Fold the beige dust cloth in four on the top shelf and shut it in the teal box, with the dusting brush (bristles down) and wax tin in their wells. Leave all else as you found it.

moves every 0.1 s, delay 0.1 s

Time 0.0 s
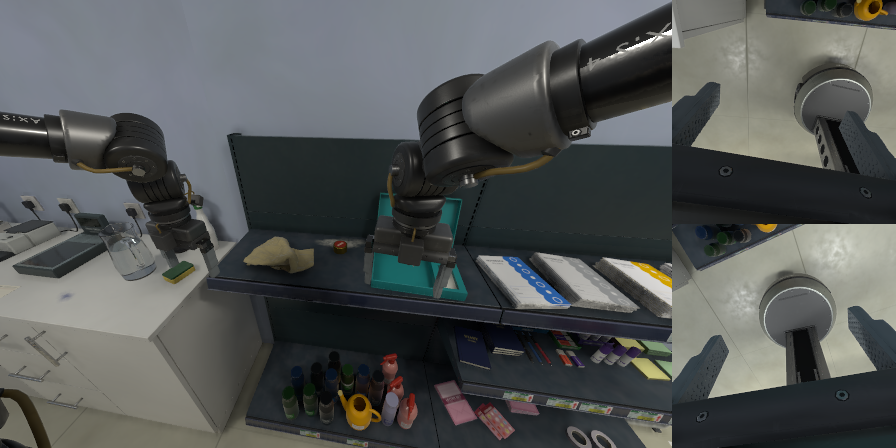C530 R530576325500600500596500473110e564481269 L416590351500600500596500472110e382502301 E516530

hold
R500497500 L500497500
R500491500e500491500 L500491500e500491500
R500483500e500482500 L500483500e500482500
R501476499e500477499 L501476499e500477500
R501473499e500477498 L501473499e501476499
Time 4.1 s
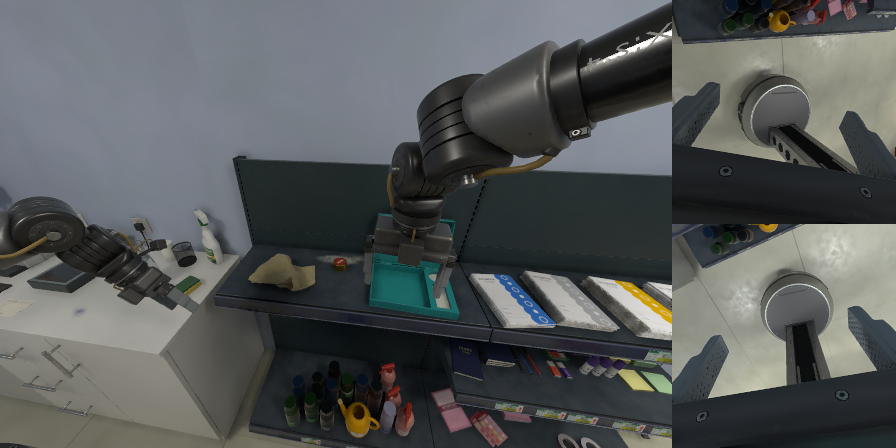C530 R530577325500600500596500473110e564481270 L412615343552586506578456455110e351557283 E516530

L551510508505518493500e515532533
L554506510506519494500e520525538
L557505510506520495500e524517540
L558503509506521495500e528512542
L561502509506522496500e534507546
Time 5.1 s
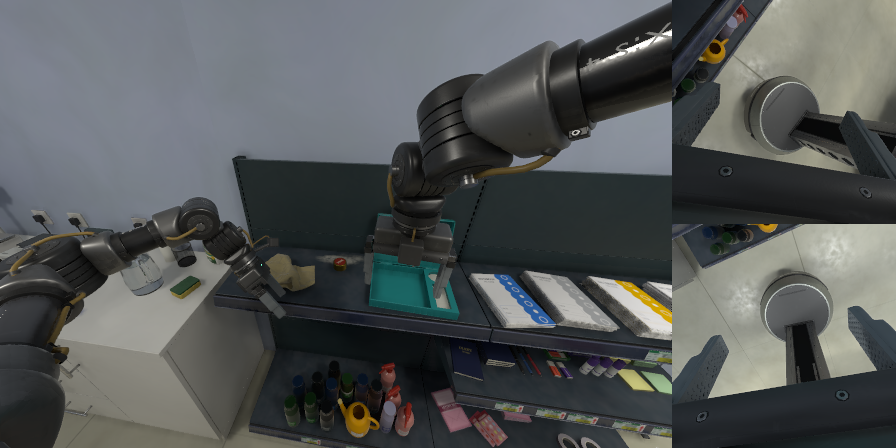C530 R530577325500600500596500473110e564481269 L470620352556580479517464408110e384565326 E516530

L536498507509518505500e543469528
L529497508509517507500e543466523
L523495511510516508500e541464518
L517495512510514508500e536465512
L512493513510512508500e533466508
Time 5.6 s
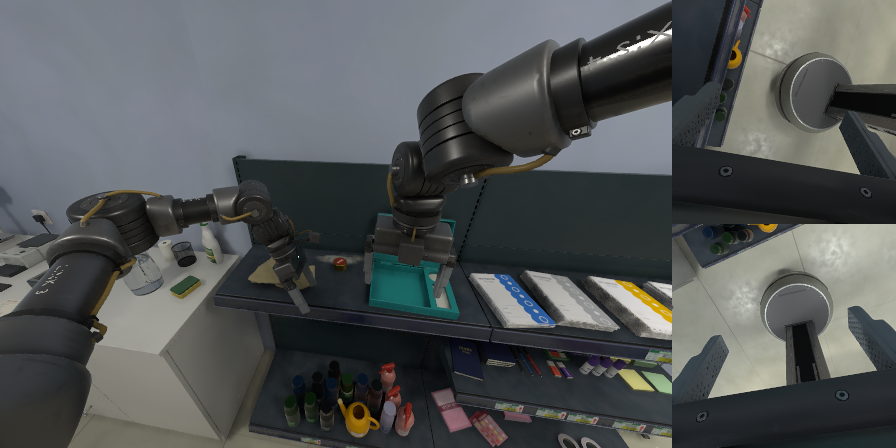C530 R530576325500600500596500473110e563481269 L484617357539590478491480402110e406546338 E516530

L508492514510510508500e532468505
L505492514510509508500e528470502
L503491515509508507500e524471499
L502490514508507506500e521474498
L500491512507505506500e518479497
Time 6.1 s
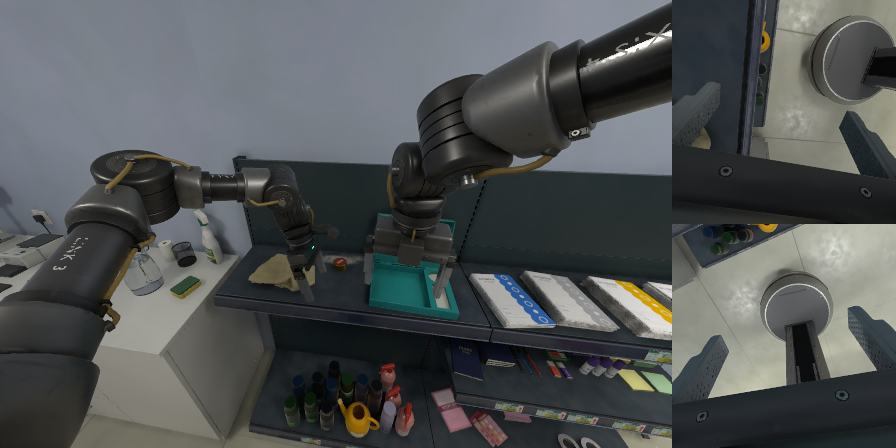C530 R530577325500600500596500473110e564481269 L487613365524596488476494403110e420531339 E516530

L499492510506504505500e515483497
L499493508505503504500e511486497
L499494506503502503500
L499497504502501502500
hold
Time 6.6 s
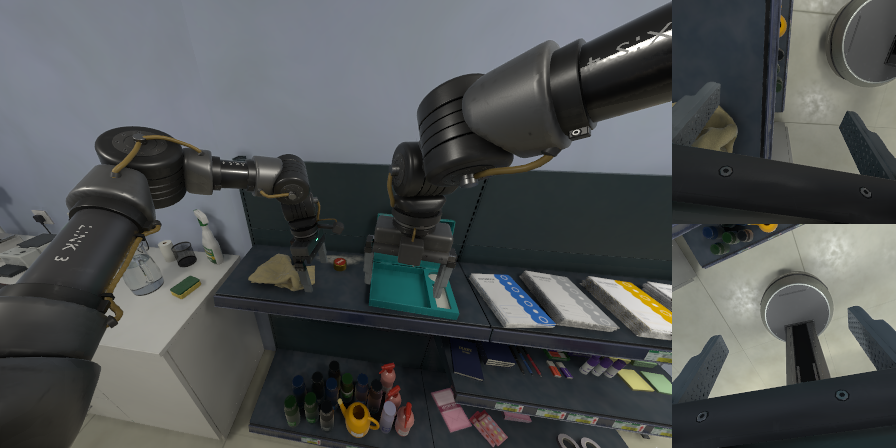C530 R530576325500600500596500473110e564481269 L487610369517598495472500404110e425525338 E516530

L500500500
hold
hold
B500500502
B500500509
B500500519
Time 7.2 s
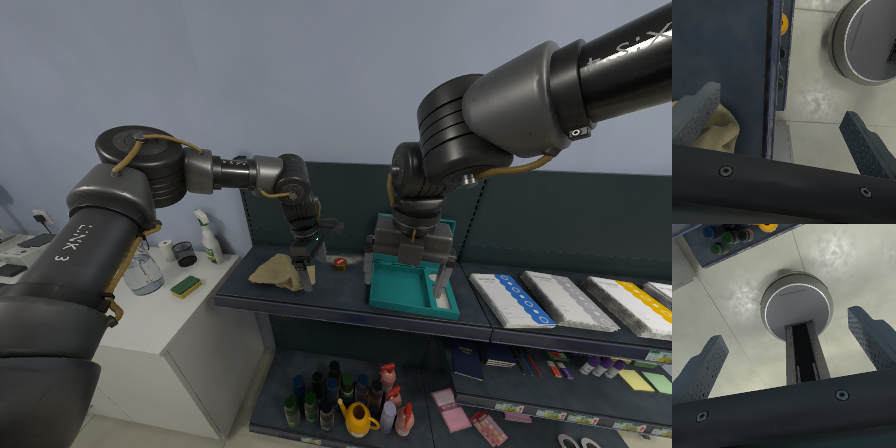C530 R530576325500600500596500473110e563481269 L487610369516599495472500404110e425525338 E516530

B500500530
R497500500 B500500540
L497500500 B500500549
B500500557
R499499500 B500500564
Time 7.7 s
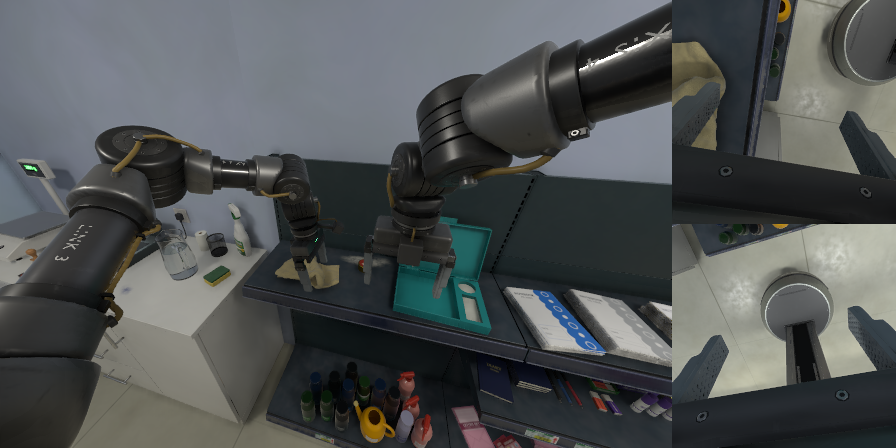C530 R530577325500600500596500473110e563481269 L486610369516599495472500404110e425525337 E516530

B500500570
L499499499 B500500575
R499500500 B500500578
B500500581
B500500582
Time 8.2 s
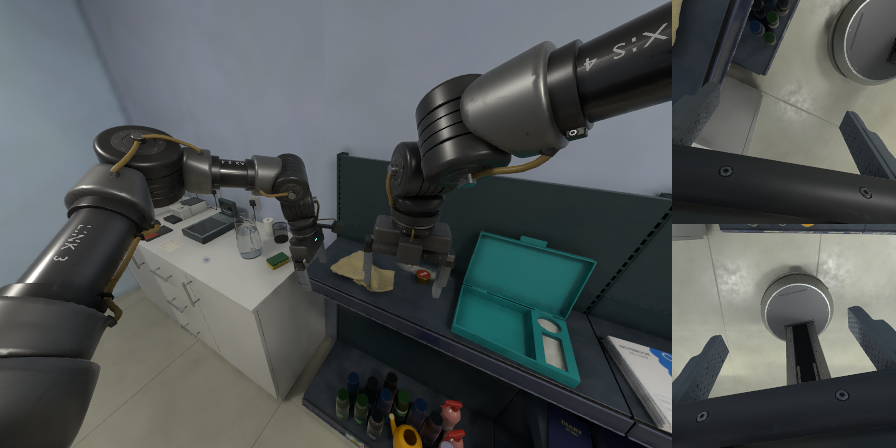C530 R530577325500600500596500473110e563481269 L486610369516599495472500404110e425525337 E516530

B500500583
L500500499 B500500581
B500500577
B500500574
B500500568
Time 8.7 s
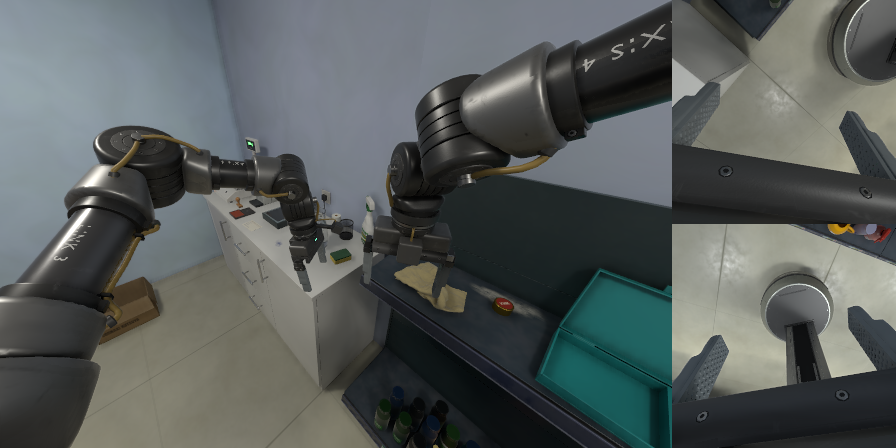C530 R530576325500600500596500473110e564481270 L486610369517599495472500404110e425525337 E516530

B500500562
B500500553
L502499500 B500500545
R502500499 B500500537
B500500527
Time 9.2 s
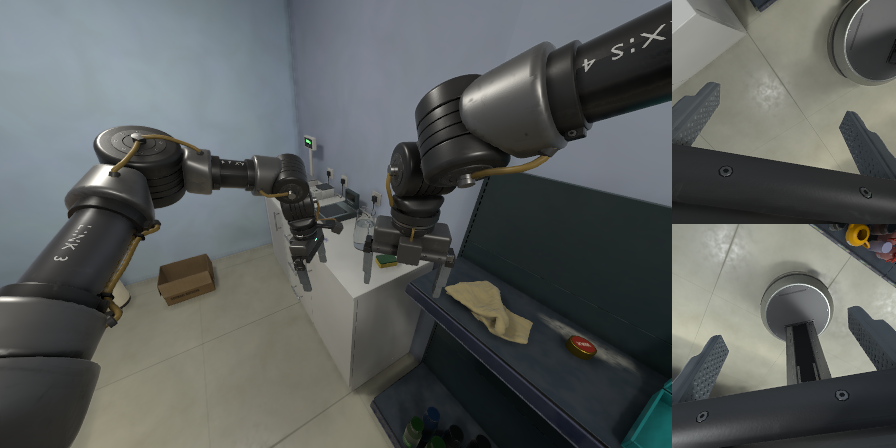C530 R530576325500600500596500473110e564481270 L486610369517598495472500404110e425525338 E516530

L502500499 B500500517
R502500499 L503500499
B506500501
B516500500
L501501502 B529500500
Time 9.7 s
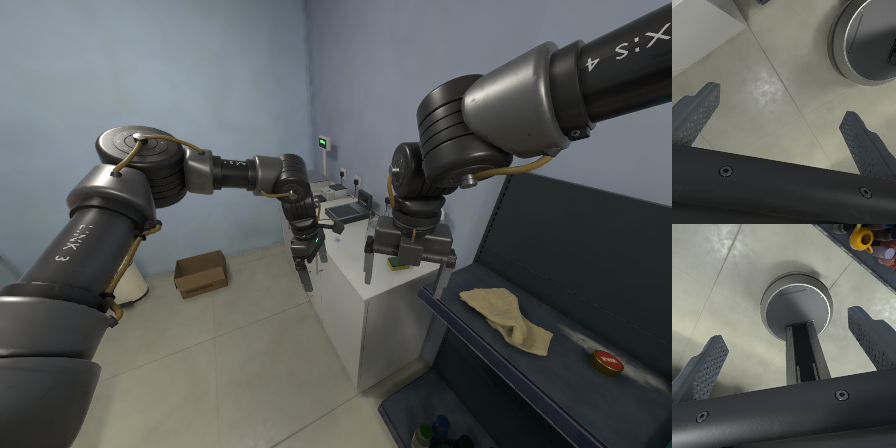C530 R530576325500600500596500473110e564481271 L487610369517599496472501404110e426525339 E516530

B539500500
B548500500
B555500500
B561500500
B564500500
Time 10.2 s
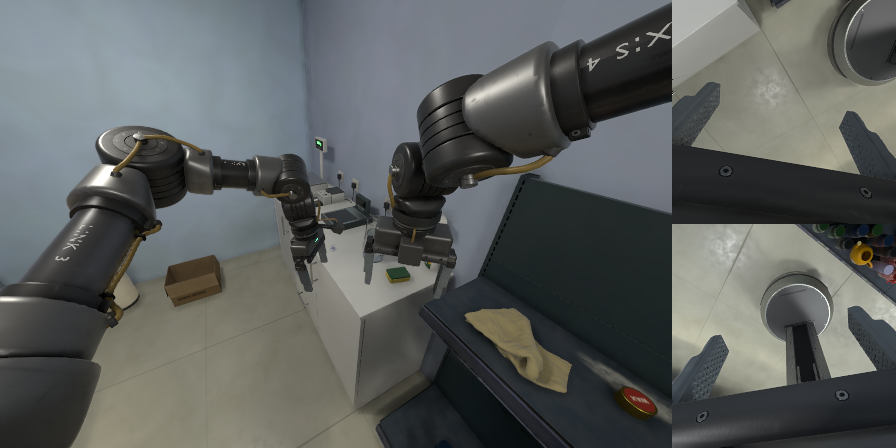C530 R530577325500600500596500473110e564481269 L487610369516599495472500404110e426525338 E516530

B564500500
B562500500
B558500500
B551500500
B544500500
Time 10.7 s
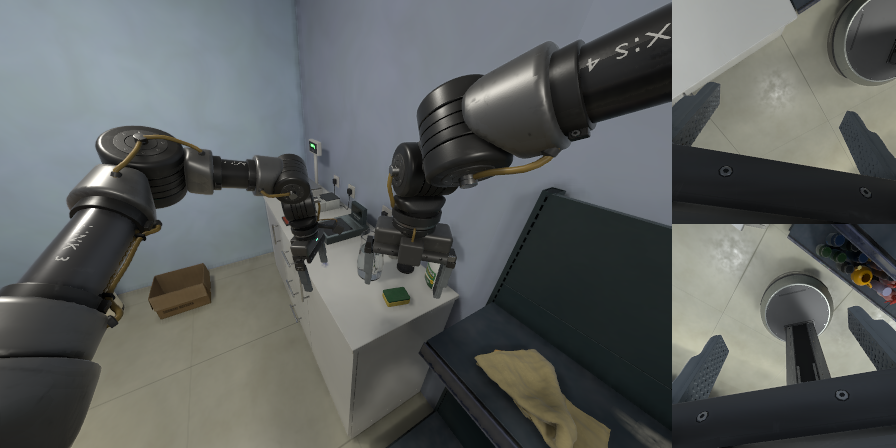C530 R530577324500600499596500473110e563481268 L487611368516599495472500404110e425525337 E516530

B533500500
B522500500
R499498496 B511500500
B503500495
B499500485
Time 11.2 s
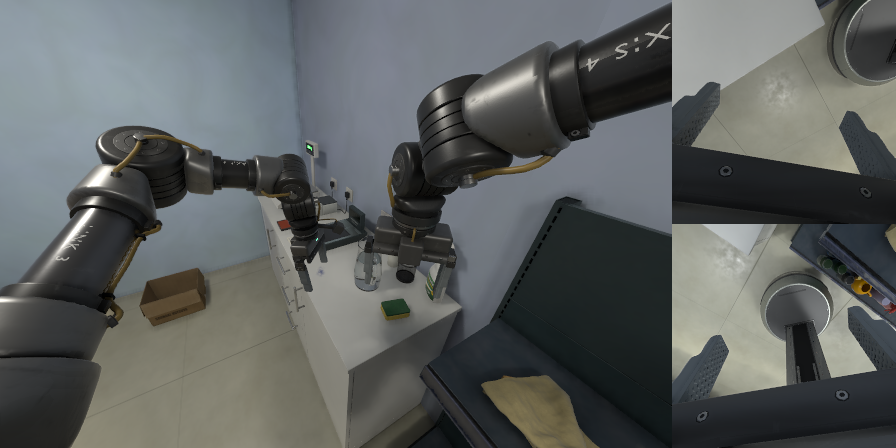C530 R530577324500600500596500473110e564481269 L487610368516599495472500404110e425525337 E516530

B499500472
R503500499 L503499500 B500500460
B500500449
B500500440
L502500499500501500500 B500500432
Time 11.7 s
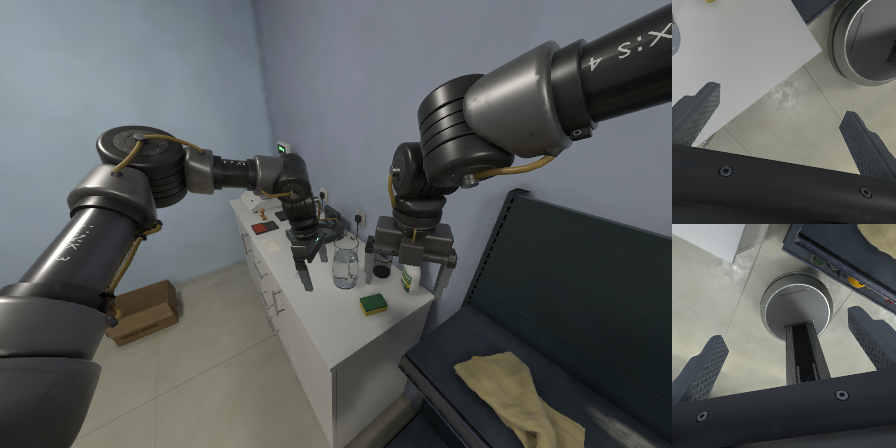C530 R530577324500600500596500473110e564481269 L487610369517599495472500404110e426525337 E516530

R501499498 B500500428
B500500423
B500500422
B500500421
L501500501 B500500424
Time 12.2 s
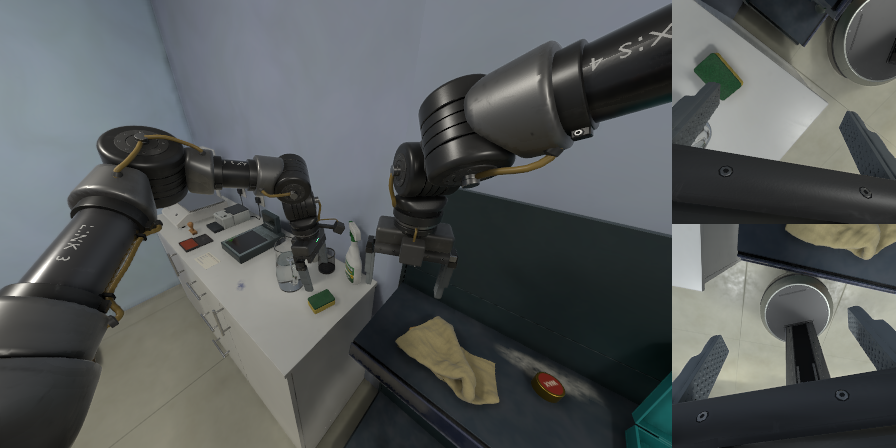C530 R531577325500600500596500473110e564481269 L487610369517598495471500404110e426525338 E516530

B500500429
B500500435
B500500444
R498499499 L498500499 B500500454
B500500464
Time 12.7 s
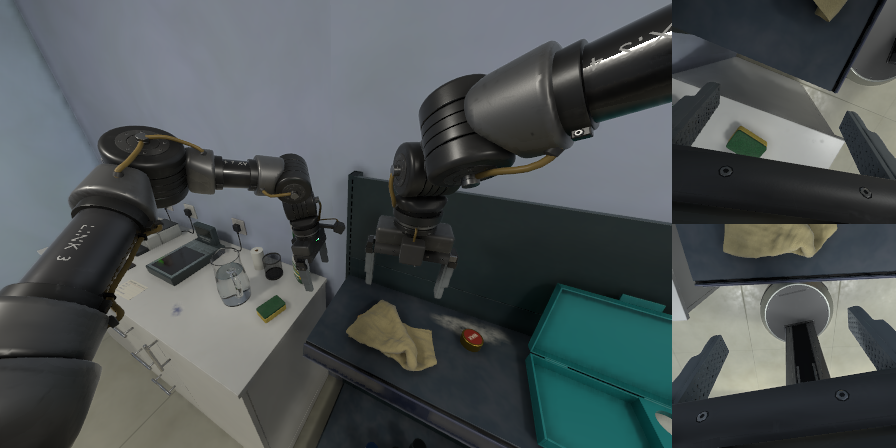C530 R530576325500600500596500473110e564481270 L487610369516599495471500404110e426525338 E516530

L498500500 B500500476
R498500500 L498500500 B500500489
R498500500 L497500500
hold
hold
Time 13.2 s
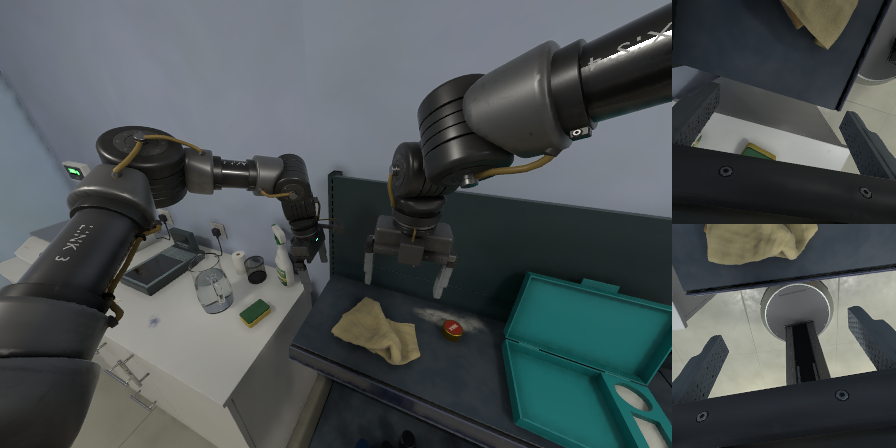C530 R530576325500600500596500473110e564481270 L487610369517599495471500404110e425525338 E516530

hold
hold
E499501
E486509
E459526
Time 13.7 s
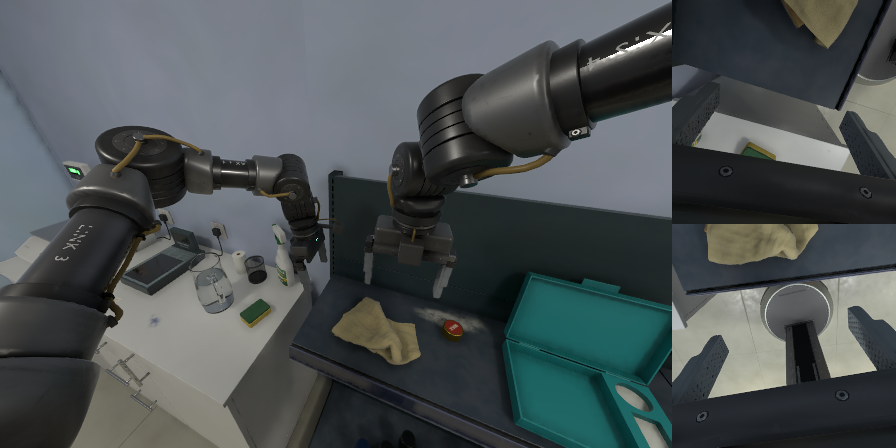C531 R527576325500600500597500475110e562481271 L483610368517598495473500404110e422525336 E515531

E428546
E406561
E404562
E424549
hold
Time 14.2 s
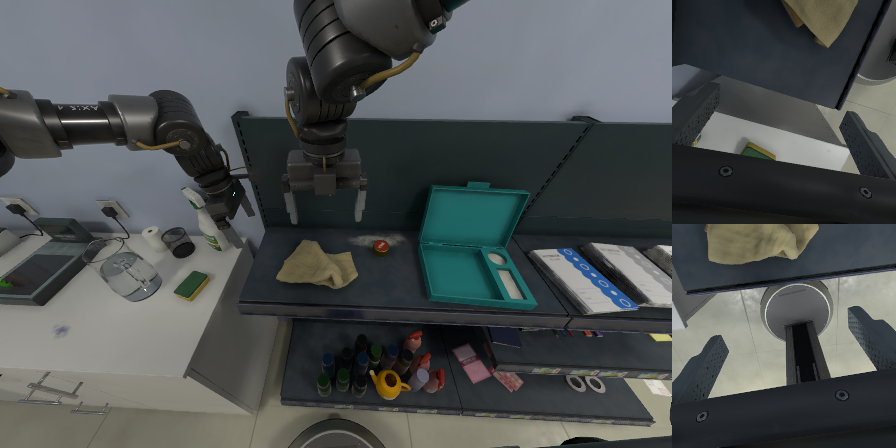C546 R487571331500600500599500515110e540475295 L429604353517598502514500401110e386519299 E492546

hold
hold
hold
hold
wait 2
R502501500500506500460
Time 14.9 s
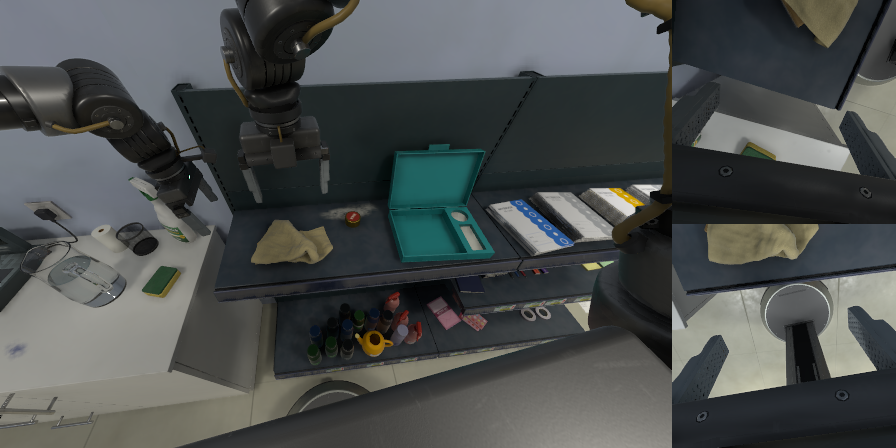C549 R480570330500600500597500522110e536474298 L420603348517598504521500402110e381518291 E487549

R504502501501513500500
R507503503501522499500
R509504504501530499500e508505512
R511505505502536499500e511508517
R513506506502539499500e511508516
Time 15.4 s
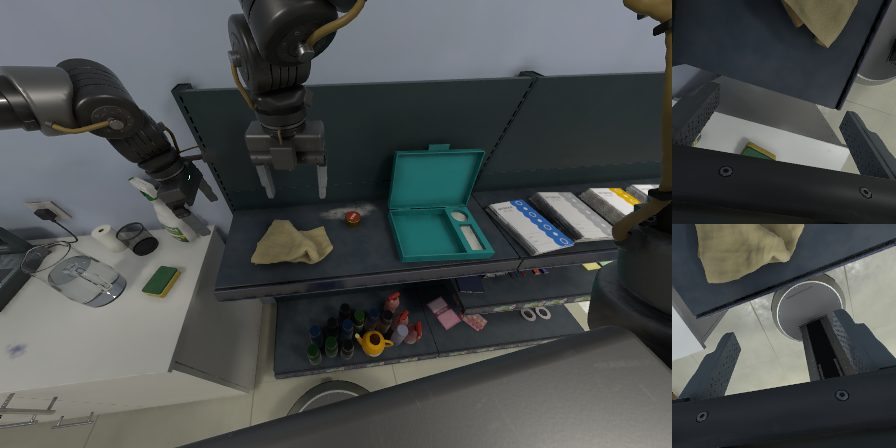C549 R483571331501600501599499486072e539476303 L420603348517598504521500402110e382518291 E487549

R513506506502540499500e509506512
R512506505502540499500e507505510
R512507504502540499500e506506510
R512507505502540499500
R512508507501540498500
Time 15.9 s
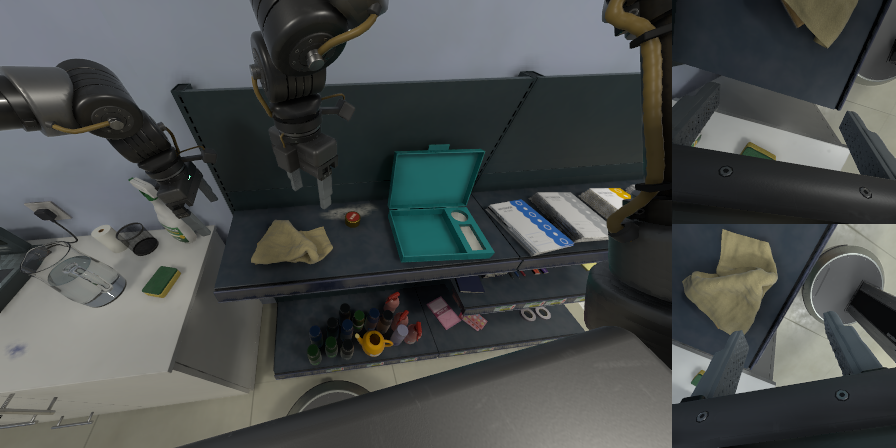C549 R489575334505600503564499423070e543480309 L420603348517598504521500402110e382518291 E487549

R512510508501540498500
R512511509500540498500
R512512509500540498500
R512513509500540498500
R511513509500539498500
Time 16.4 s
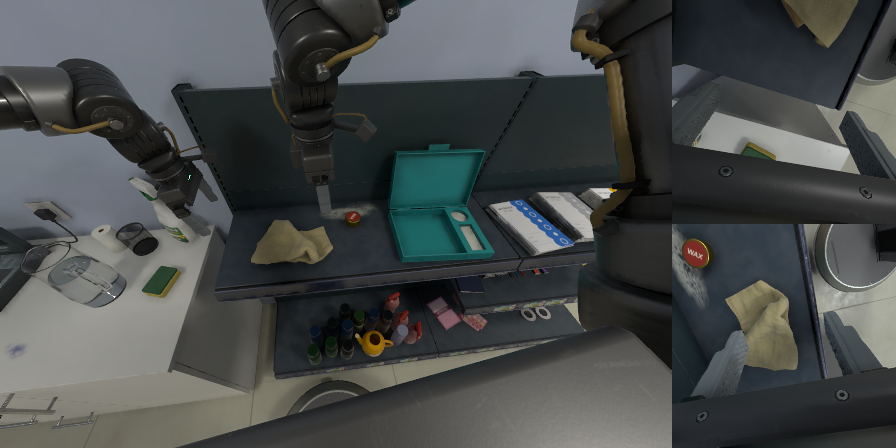C549 R495580339509600498497499400070e546487317 L420603348517598504521500402110e382518291 E487549

R511513510500540498500e506514514
R511513510500540498500
R511514511499540498500
R511515511498540498500
R510517513498540499500
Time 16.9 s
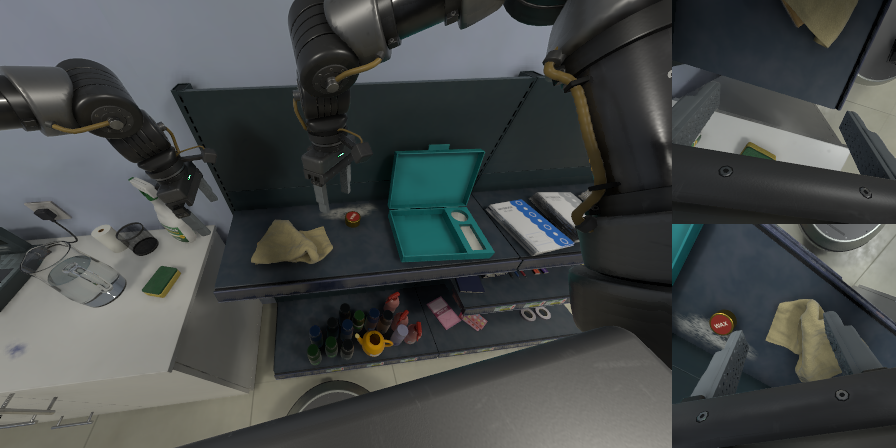C549 R501587344509599490431499428070e551496326 L420603348517598504521500402110e382518291 E487549

R510519514498540499500
R510519514498540499500
R509519514498540499500
R509519515498540500500
R509520516498540500500e521523512
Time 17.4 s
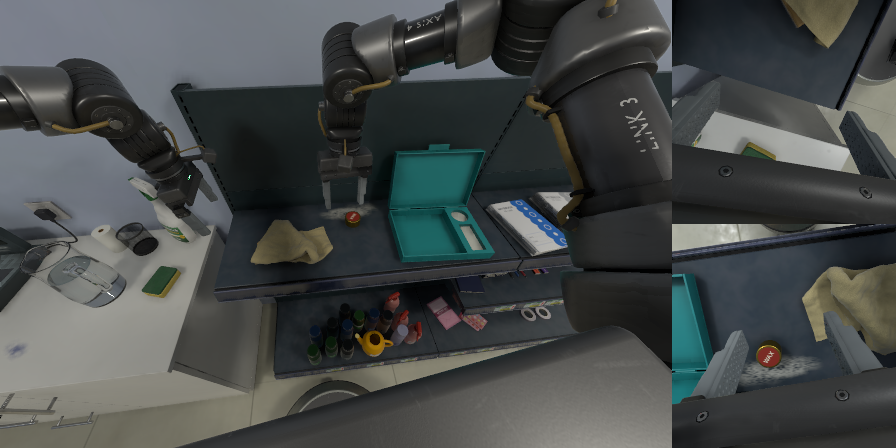C549 R506597351500598483400499492070e560509335 L420603348517598504521500402110e382518291 E487549

R509521517498540500500
R508521518499540500500
R508523519499540501500
R508524520499540501500
R508525521499540502500
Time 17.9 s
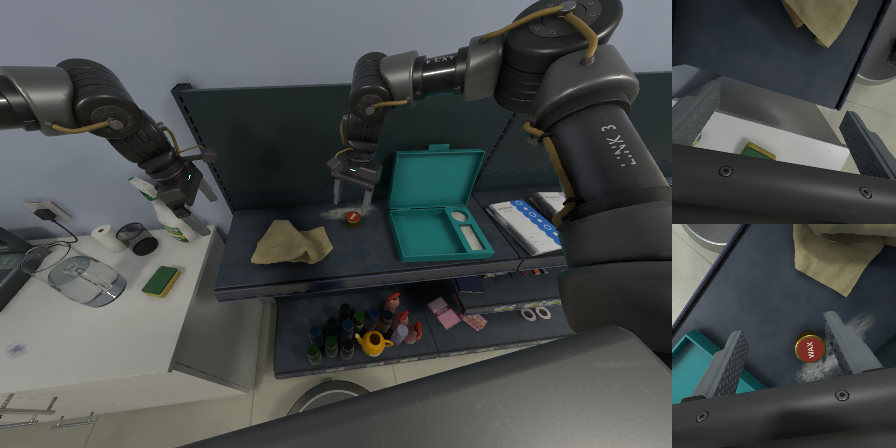C549 R510609361487598484421499561070e571523340 L420603348517598504521500402110e382518291 E488549

R509526523499540502500
R509526523499540502500e520525503
R508525523499540502500
R508524521499537502500
R507522519499533502500
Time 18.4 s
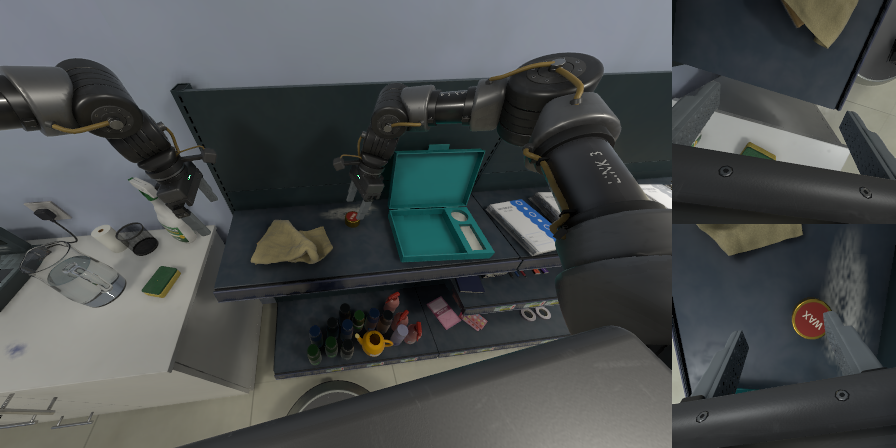C549 R515622373476597496481500598070e581537342 L420603348517598504521500402110e381518291 E487549

R506516515500525501500
R504510510500517501500
R502504504500508501500
hold
hold
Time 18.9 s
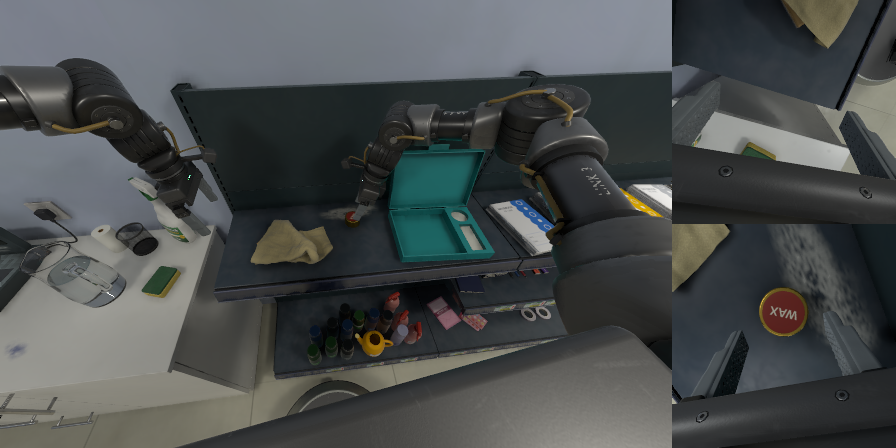C549 R517628379474596503515501599070e583543342 L420603348517598504521500402110e381518291 E487549

hold
R497507500
R495514501
R495518501
R495517501
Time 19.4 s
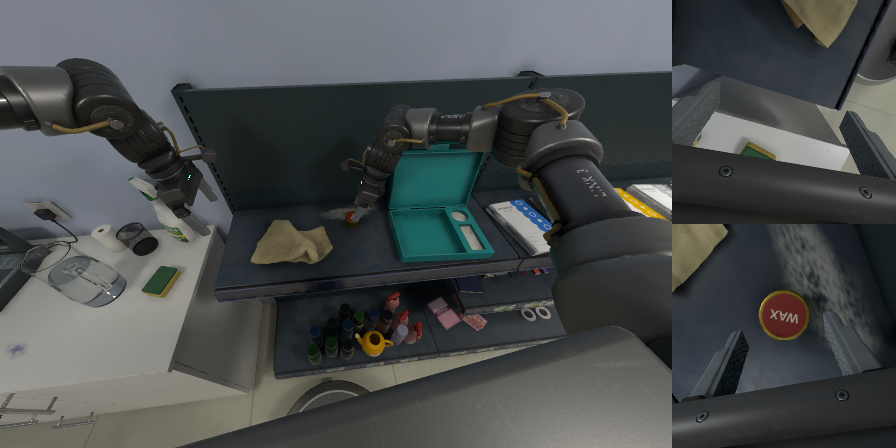C549 R516632379474596503514500599070e581546343 L420603348517598504521500402110e381518291 E487549

R496516500
R497513500
R498507500
R499503500
Re498496500
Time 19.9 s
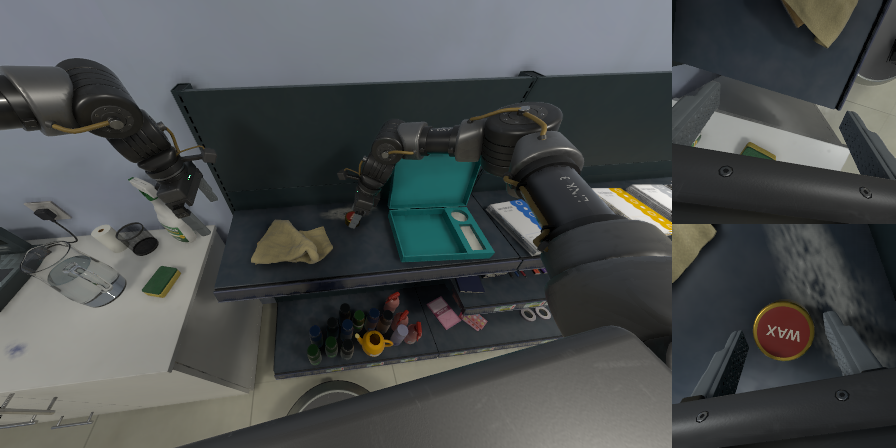C549 R514639379474596503514500599070e579549343 L420603348517598504521500402110e381518291 E487549

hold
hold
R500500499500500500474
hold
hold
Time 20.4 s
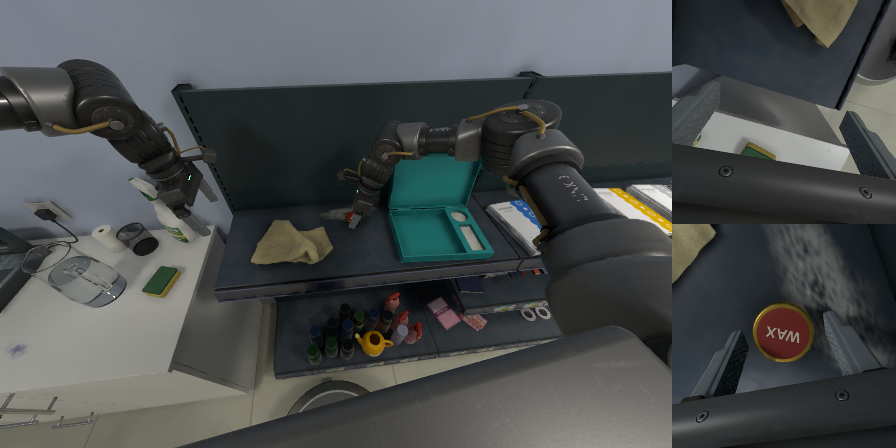C549 R514639379474596503514500599059e579549343 L420604348517598504521500402110e382518291 E487549

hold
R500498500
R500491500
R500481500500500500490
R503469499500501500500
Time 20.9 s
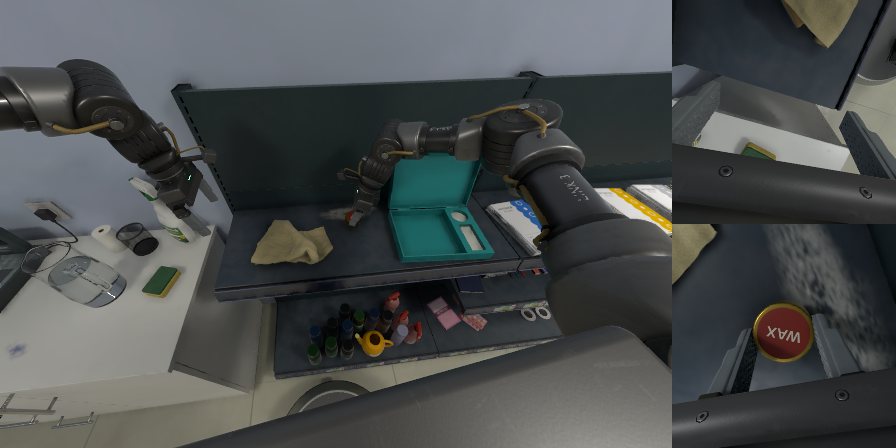C549 R514637379474597503514500599051e579547343 L420604348517598504521500402110e382518291 E487549

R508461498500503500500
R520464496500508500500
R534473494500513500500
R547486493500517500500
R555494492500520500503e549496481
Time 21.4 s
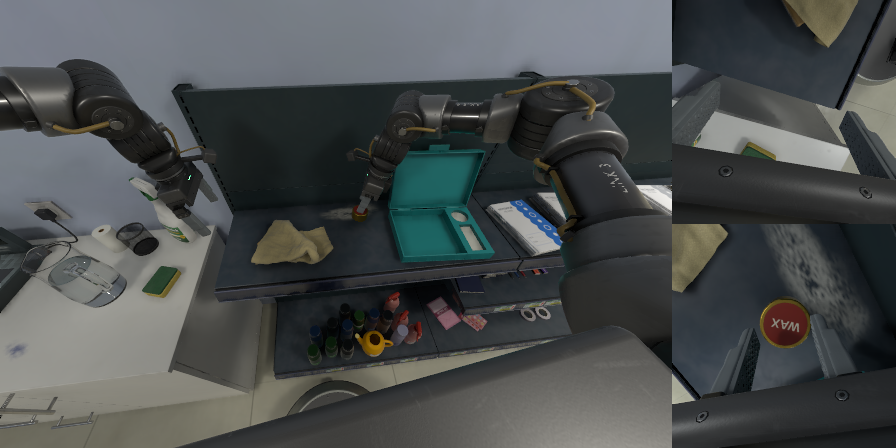C549 R525620377475596508528500596041e595539339 L420604348517598504521500402110e382518291 E488549

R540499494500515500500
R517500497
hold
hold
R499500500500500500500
